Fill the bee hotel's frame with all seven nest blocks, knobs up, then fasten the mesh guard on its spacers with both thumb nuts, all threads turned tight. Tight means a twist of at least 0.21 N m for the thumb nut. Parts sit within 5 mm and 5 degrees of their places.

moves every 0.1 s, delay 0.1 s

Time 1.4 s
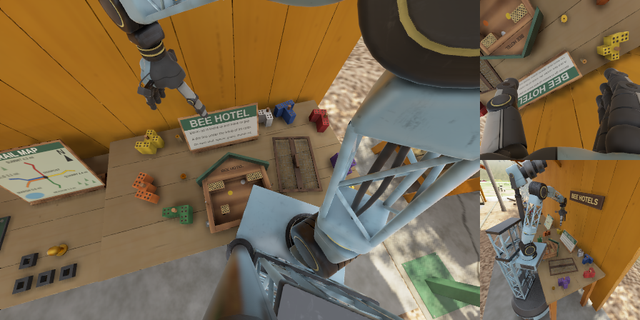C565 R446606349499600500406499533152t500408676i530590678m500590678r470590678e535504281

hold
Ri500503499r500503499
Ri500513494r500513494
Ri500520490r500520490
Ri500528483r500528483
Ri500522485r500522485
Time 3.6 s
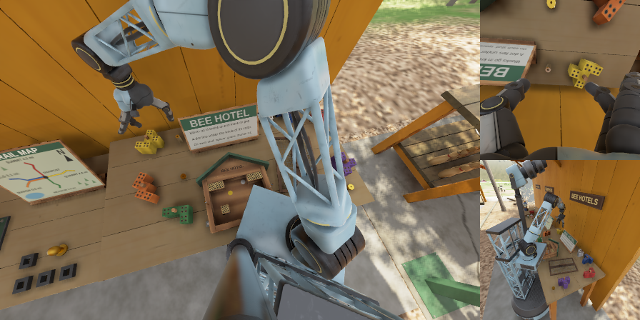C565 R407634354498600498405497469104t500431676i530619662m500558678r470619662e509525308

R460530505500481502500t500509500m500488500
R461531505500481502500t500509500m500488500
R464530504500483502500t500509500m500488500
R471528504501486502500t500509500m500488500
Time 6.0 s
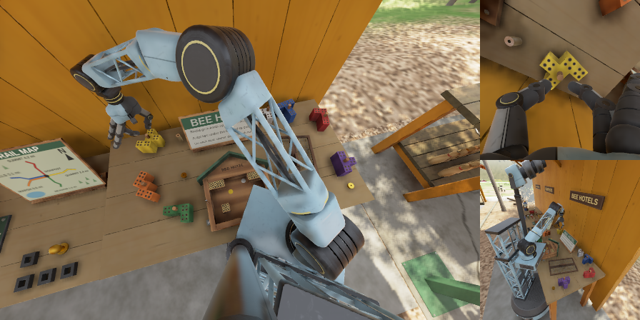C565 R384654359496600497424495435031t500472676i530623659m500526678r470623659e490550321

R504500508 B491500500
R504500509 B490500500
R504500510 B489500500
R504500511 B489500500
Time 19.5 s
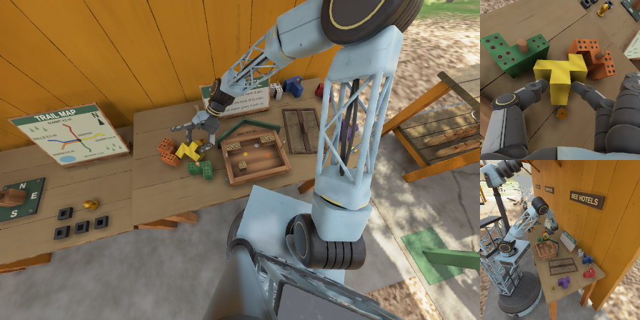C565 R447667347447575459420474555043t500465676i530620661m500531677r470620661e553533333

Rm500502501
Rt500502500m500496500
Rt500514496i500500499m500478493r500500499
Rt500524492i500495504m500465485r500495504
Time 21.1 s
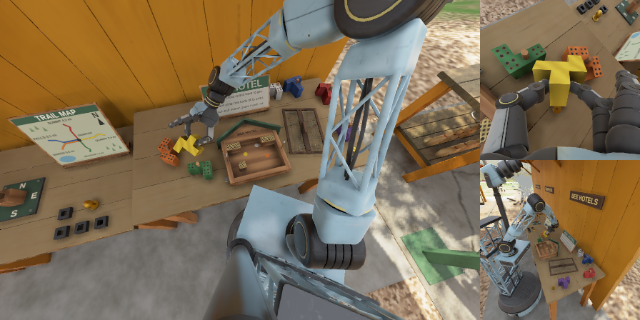C565 R447655348448575460420474555028t500472675i530607670m500523677r470607670e554526326

hold
R500499500
Rt500521493i500499500m500469487r500499500
hold
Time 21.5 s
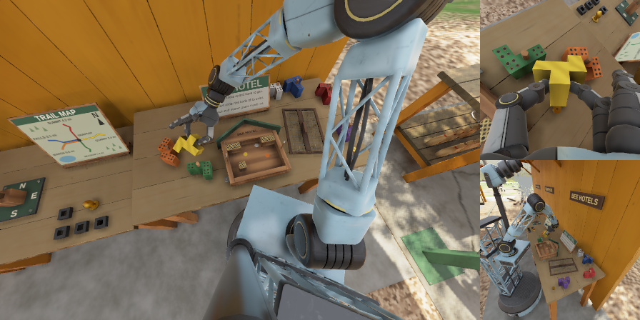C565 R447655348448575459420474555028t500472675i530602674m500523677r470602674e553526326

R500500500
Rt500520493i500498501r500498501
Ri500496502m500470487r500496502
Rt500519493
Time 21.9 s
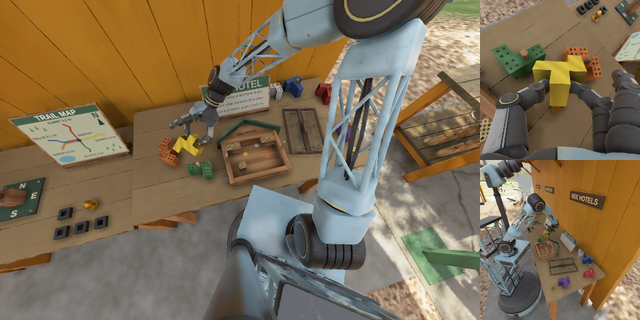C565 R447655348448575459420474555028t500472675i530601674m500524677r470601674e553526326

Rt500519494m500471488
R499491500502500499500
R498477501507502496500
R495470501510504495500t500518494i500498500r500498500
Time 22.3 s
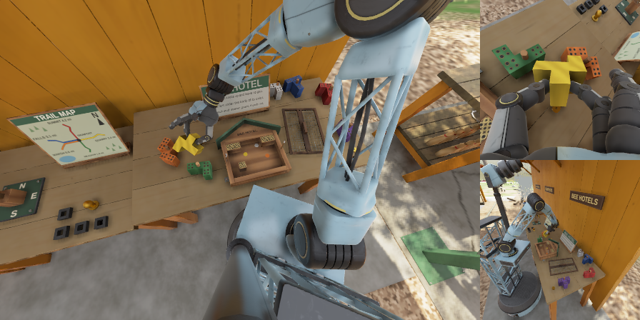C565 R446651349449578463420473554028t500472675i530598675m500524677r470598675e552522320

R492475502510505495500
R491483506508505496500i500498501m500472488r500498501
R490485506507505496500i500498501r500499501
R489486506508506496500m500473489
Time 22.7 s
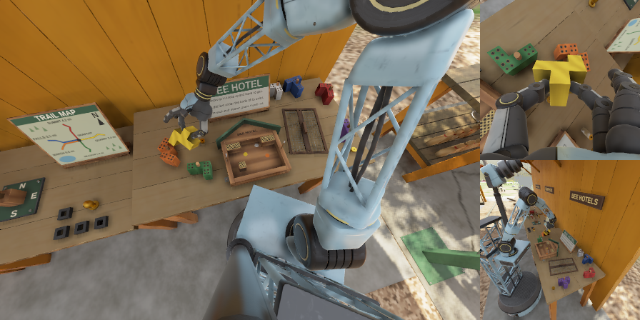C565 R443643350452584475422472556028t500472675i530596676m500524677r470596676e549515310

R486491507507507496500i500499500
R484495508507507497500
R484496509507507497500
R484497508507508497500
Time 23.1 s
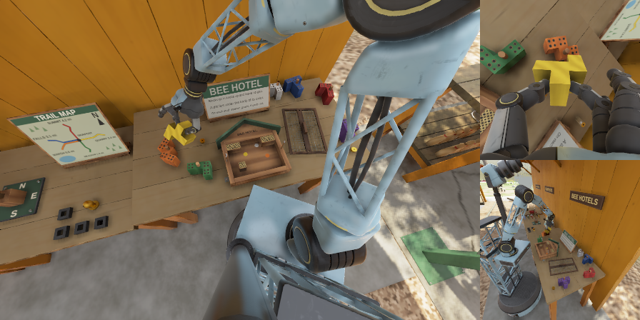C565 R437640354455588489427470561028t500472675i530594676m500524677r470595677e543512303

R482500509506509497500
R481503510506509497500
R481503510506509497500
R482504510506509497500
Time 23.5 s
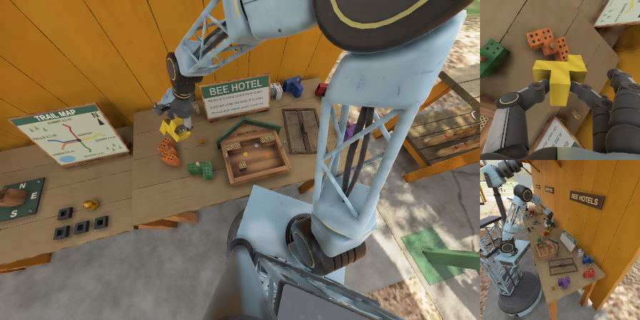C565 R430641358459591502433468567028t500472675i530594676m500524677r470595677e534511299

R482505510505509497500
R482506510505509497500
R482505510505509497500
R482505509505509497500
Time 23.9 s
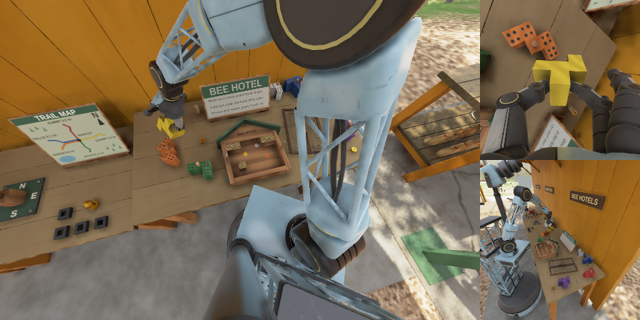C565 R421643363464592514442466574028t500472675i530594676m500524677r470595677e521514296

R483506508505509497500
R483506507506509496500
R484505508506509496500
R484505507505509496500
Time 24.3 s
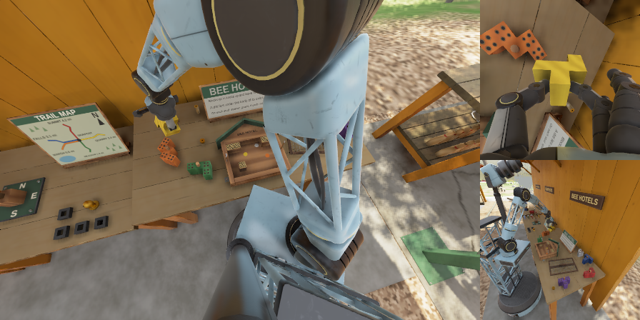C565 R413646367472593525451464579028t500472675i530594676m500524677r470595677e508517291

R485506507504509496500
R486506506505509496500
R486505506505509496500
R486505505505509496500
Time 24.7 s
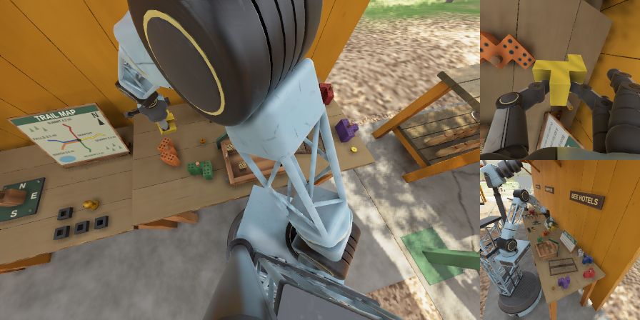C565 R408649370480593532458462583028t500472675i530594676m500524677r470595677e499520287

R487506505504509496500
R487506504504509495500
R488505504504509495500
R488505503504508495500
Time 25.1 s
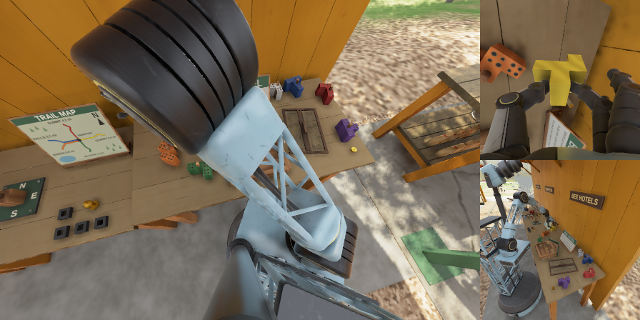C565 R402652372492592539468460586028t500472675i530594676m500524677r470595677e484528281

R489505503504509496500
R489506503504509496500
R488507502504509495500
R489507503503509495500
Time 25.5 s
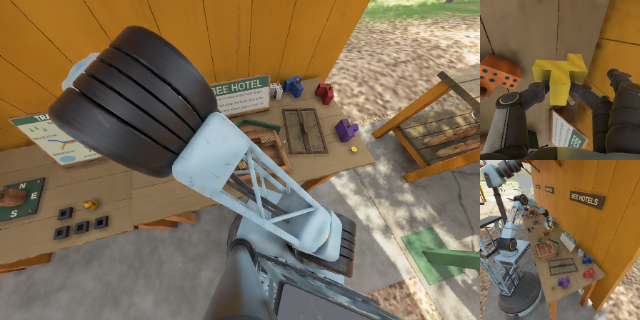C565 R398654373502590543476458588028t500472675i530594676m500524677r470595677e476534279

R489508502503508495500
R490508503503508495500
R488509502503509495500
R488513503503510494500
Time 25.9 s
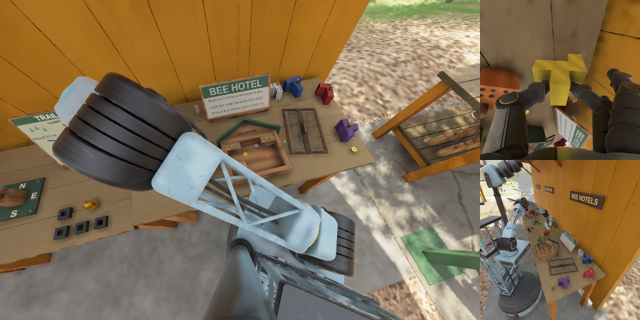C565 R393658374514588545484457589028t500472675i530594676m500524677r470595677e466545278

R488521504502509494500
R491521503502507496500
R496511502
R500501499501501499500
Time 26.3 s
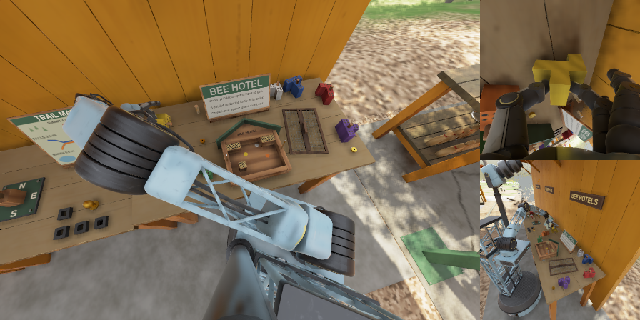C565 R389666376526585545492455589028t500472675i530594676m500524677r470595677e456560279

hold
hold
R500499500
R501500500
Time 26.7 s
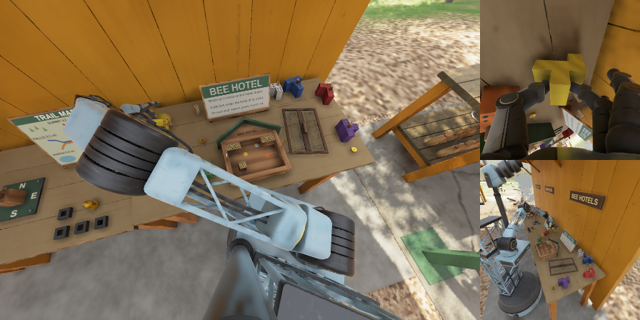C565 R389666376527585545492455589028t500472675i530594676m500524677r470595677e455561279

R500503500
R500507500
R500507500
R501505500t500509497m500486495
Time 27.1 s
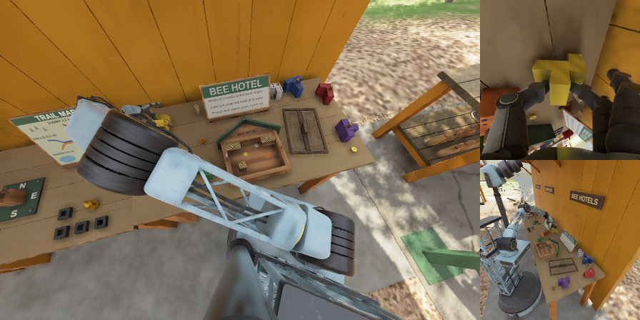C565 R389668376527585545492455589028t500472675i530594676m500524677r470595677e454562280

R501502500t500501500m500499500
Rt500499500m500501500
hold
Rt500499500m500500499
Rt500499500
Rt500496500m500503500
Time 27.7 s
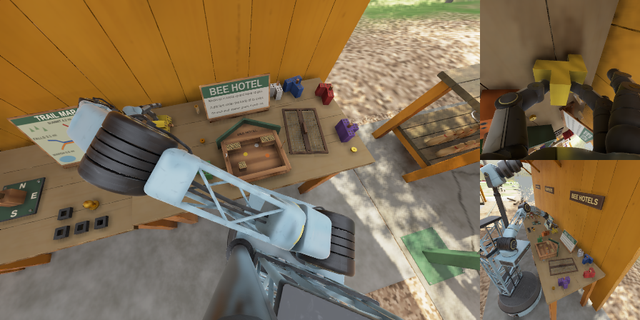C565 R389669376527585545492455589033t500470676i530594676m500526677r470595677e454562280

Rt500495500m500504500
Rt500497500m500503500
Rt500499500i500513493m500503500r500513493
R499493496499499503500t500498500i500520489m500504500r500520488
R496481491497498507500r500521487
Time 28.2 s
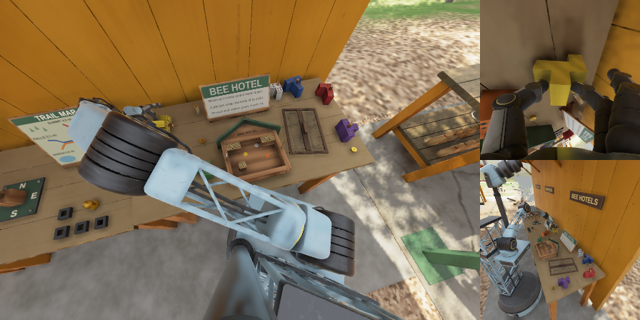C565 R389669376527585545492455589040t500466676i530597675m500530678r470597676e454562280

R497473488495497511500t500498500i500515490r500516489
R502474490494497514500i500512491r500511491
R510481496493496516500i500510492m500501500r500507494
R518489503492496518500t500499500
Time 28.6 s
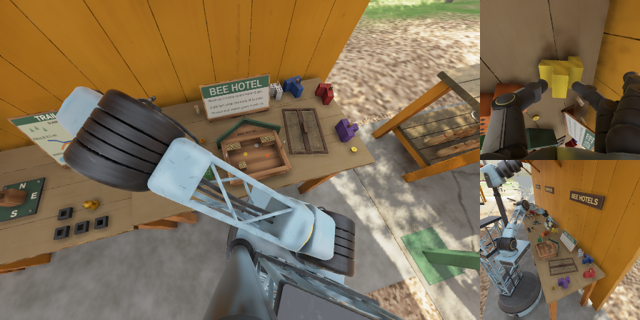C565 R388659371510591540495460592046t500464676i530620661m500533678r470621660e467544280

R523495507491495518500
R525499509491495518500r500501499e545469525
R524501509492496518500r500501499e541475524
R523502509493497517500e538481525
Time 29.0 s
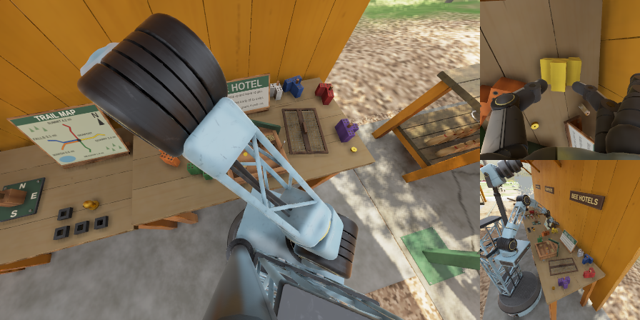C565 R397657374483594529498470595047t500464676i530624657m500534678r470624658e484531289

R522504509493496515500t500502500m500499500e537486528
R519505508494496513500t500505500m500496500e535492529
R516506506494497512500e533495529
R515507505495498511500t500505500m500496500e532498530
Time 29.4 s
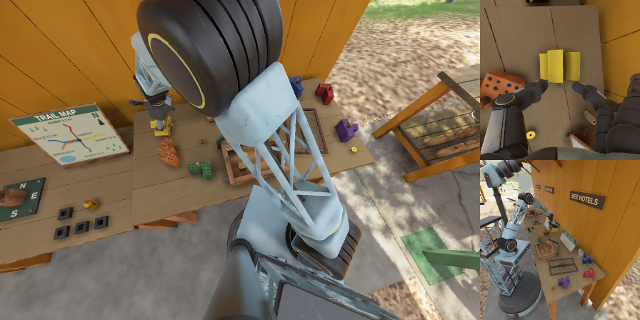C565 R404658377465591521498477597044t500465676i530624657m500533678r470624657e495527297

R515507506495498510500t500504500m500496500e533500532
R515507506495497510500t500504500m500496500e533503533
R513508506495497511500t500501500m500499500e534506533
R513509505495497511500t500507498i500497502m500490497r500497503e535508534
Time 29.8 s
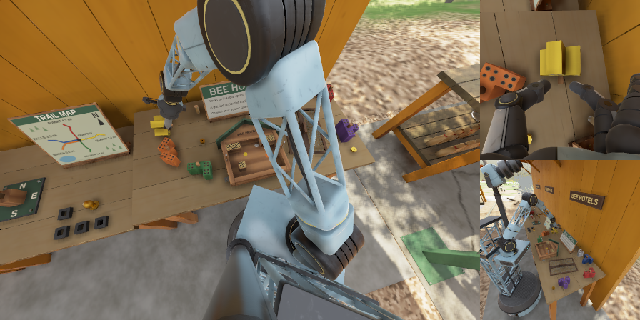C565 R409661379452586514498483598034t500470676i530624657m500528678r470624657e508527309

R513509505495498510500t500501500i500501499m500498500r500501500e536511536
R512510506495498511500t500505499i500499501m500493499r500498502e536514536
R512510506495497511500t500498501i500502498m500503502r500501499e536518535
R508514504494496513500e536524539
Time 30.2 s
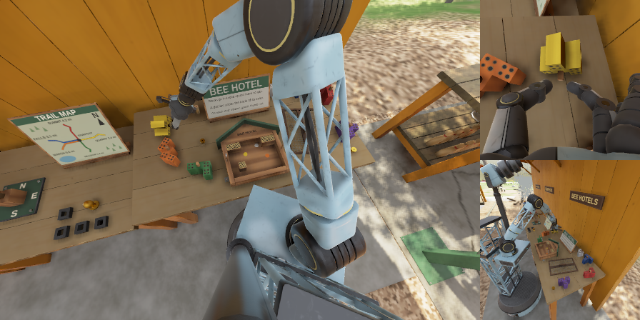C565 R414665381439579507497489599026t500474675i530624658m500523677r470624658e522531323

R502517504493496516500t500498501e536534546
R493520503493496517500e534544549
R485520502493496516500
R485514500495498512500
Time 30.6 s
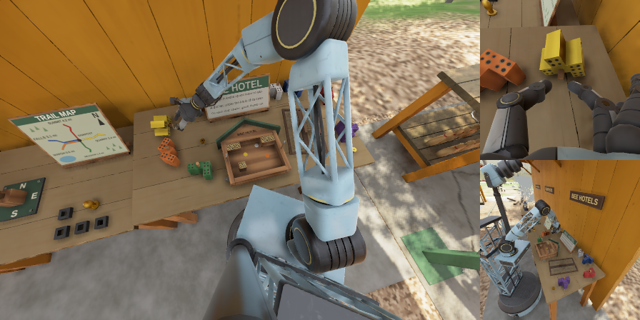C565 R414672383423564496492497600029t500472676i530624657m500525678r470623659e537549344

R492506500
R498500499499500502500
hold
hold
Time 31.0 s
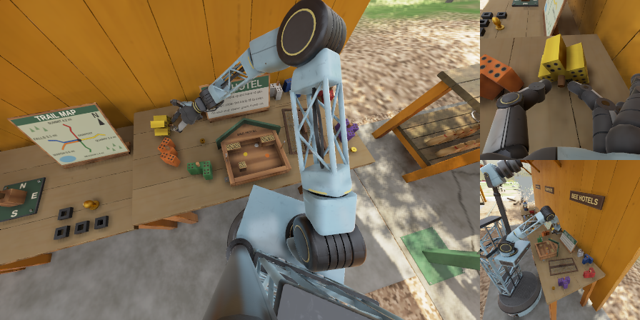C565 R411675383418557493491500600030t500472676i530624657m500525678r470623659e540554349

R497503500t500501500m500499500
R490505501t500505499i500498502m500493498r500500499
R489507501500501501500t500501500i500501500m500498500r500502498
R494505501t500504500m500497500
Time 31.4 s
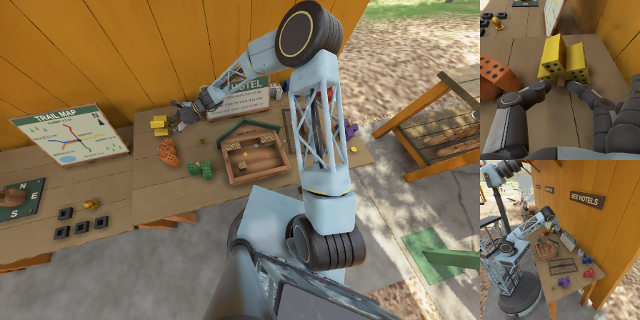C565 R408676383418557492491500600025t500474675i530624657m500522677r470621660e538557350

R501503500t500508498i500497502m500489497r500502498
Rt500516494i500493506m500476490r500498501
Rt500519492i500493506m500472487r500494505
Rt500499501i500503498m500502502r500506495
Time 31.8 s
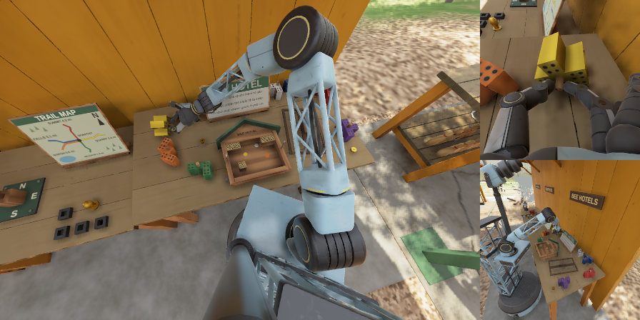C565 R408678383418557493492500600011t500480674i530621660m500514675r470617663e539558351

Rt500508498i500500499m500488496r500506495
Rt500518493i500496503m500474488r500502498
Rt500523490i500492507m500467482r500494505
R500499500i500494505r500492506
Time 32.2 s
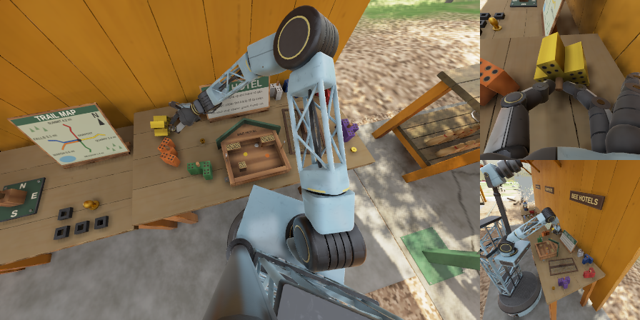C565 R407678383418557493492500600010t500481674i530615665m500514676r470618663e539558351

R499496500500499496500t500523490i500496503m500467482r500494504
R498490500501498489500i500496503r500495503e468472474
R496485499502498484500i500497502r500494504e457464463
R496484500502498483500i500498501r500493504e454467460
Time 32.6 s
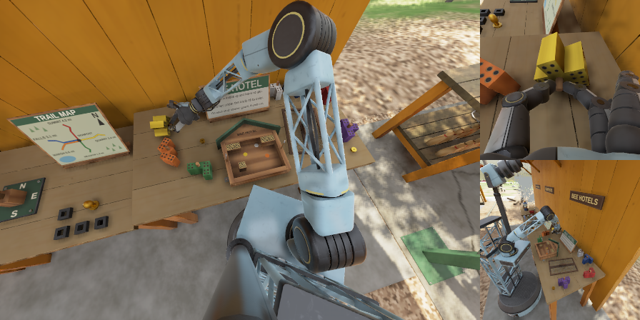C565 R407676383422562492490500600009t500481674i530611669m500514676r470610669e533553346

R496484501502498483500i500498501r500493504e455473461
R496484501502497483500i500498501e458480464
R496485501503497483500i500496502m500466481r500495502e462486468
R496488501503498482500i500495503r500496502e463491470
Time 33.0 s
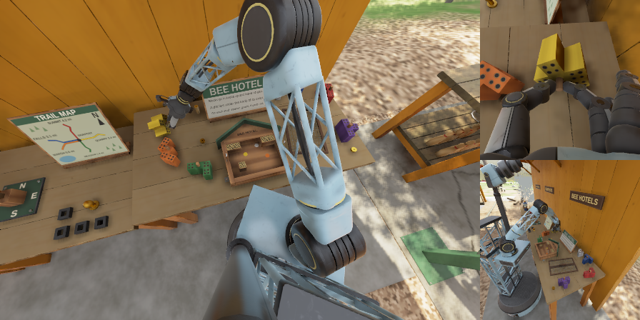C565 R405669383441580491486500599009t500482674i530607671m500514676r470602673e512540328

R496489501503498482500i500495503r500496502e462496471
R496489501503497483500i500495502r500495502e462499472
R496490501504497483500e464503475
R496491500504498483500e466507478
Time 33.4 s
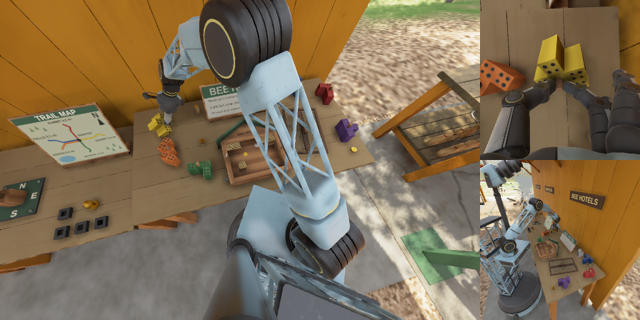C565 R404666383460591492482501598009t500482674i530602674m500514676r470598675e500539319

R495493500504498483500i500496502e467510480
R495493500504497484500e468513483
R495494500504497484500
R495495500504497483500
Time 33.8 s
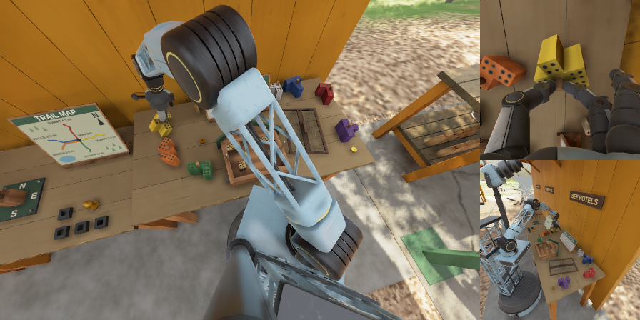C565 R403662383485599497478500598009t500482674i530597676m500514676r470595676e484545310

R495496500504497483500
R495497499505497484500
R496498499505497484500
R495499499505497484500
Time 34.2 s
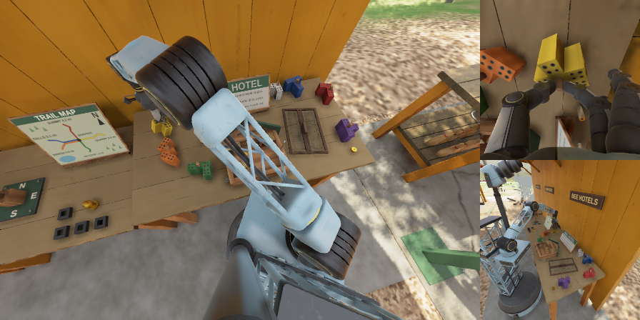C565 R401661383509600503474500597009t500482674i530596676m500514676r470595676e472554305

R495501500505498483500
R495501500505498483500
R495502499505497484500
R495503498505497484500
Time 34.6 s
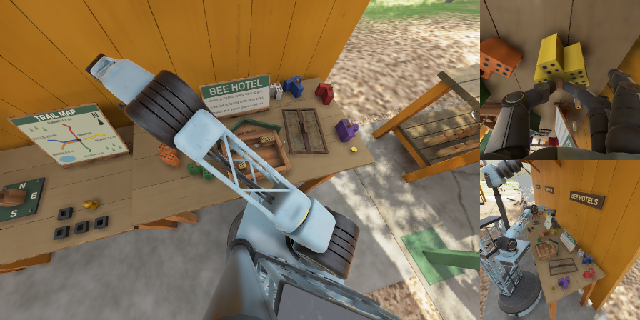C565 R400661383529595509472500596009t500482674i530596676m500514676r470595676e464565303

R496504499505497484500
R495505499505497484500
R498504499505498488500
R499502498
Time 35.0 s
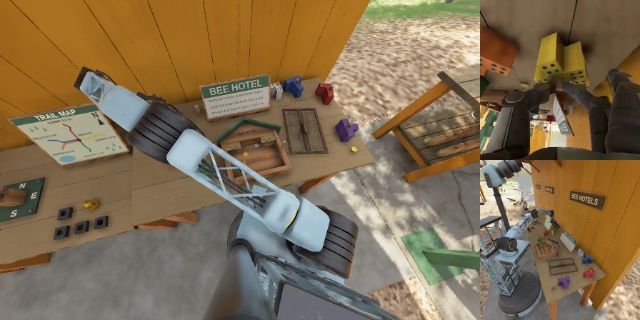C565 R398663382551584518467500594009t500482674i530596676m500514676r470595676e453585301

hold
R502498501500500500500
hold
hold
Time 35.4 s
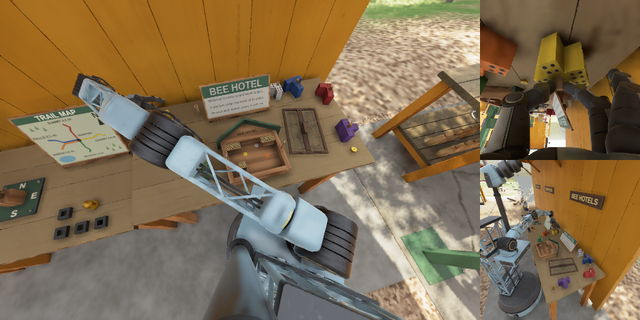C565 R398663382553582519467499594009t500482674i530596676m500514676r470595676e453586301

R505493499500503500500
R513485497500508500500
R521481497500513500500
R526483496500517500500
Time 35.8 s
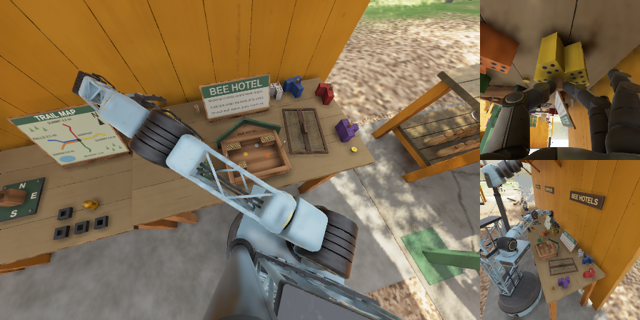C565 R401661382555582517471500596009t500482674i530596676m500514676r470595676e454584301

R529487495500519500500
R529488494500519500500
R530488495500519500500
R530490496500519500500
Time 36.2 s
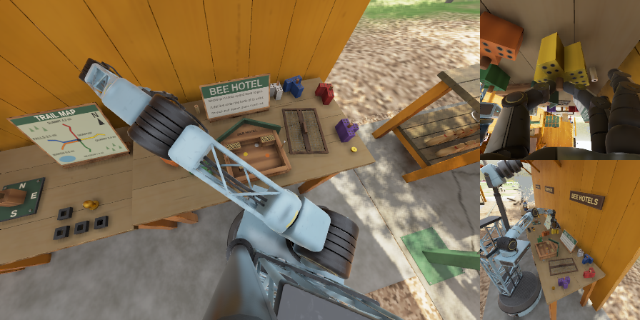C565 R412655380557582502497499600009t500482674i530596676m500514676r470595676e458575303

R530491495500519500500
R530490495500519500500
R530490495500519500500
R531491494500519500500
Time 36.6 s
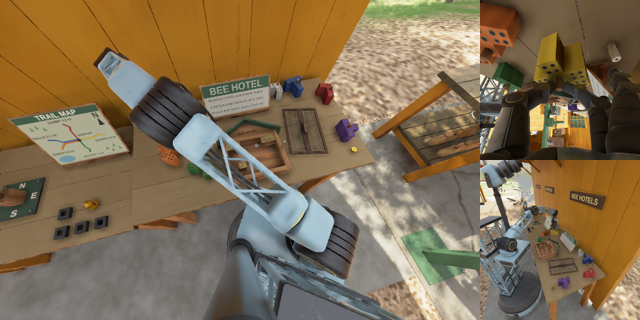C565 R425651377555582487525499597009t500482674i530596676m500514676r470595676e464566305

R532491492500519500500
R533490491500519500500
R533490491500519500500
R533490490500519500500
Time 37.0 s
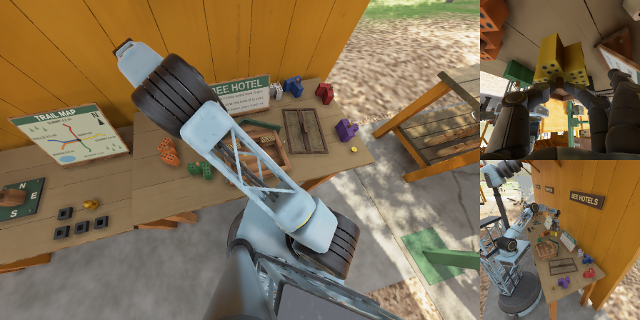C565 R438648374549583472551499586009t500482674i530596676m500514676r470595676e472556306

R535490489500518500500e517475495
R536491488500518500500
R536491487500519500500
R537490487500519500500
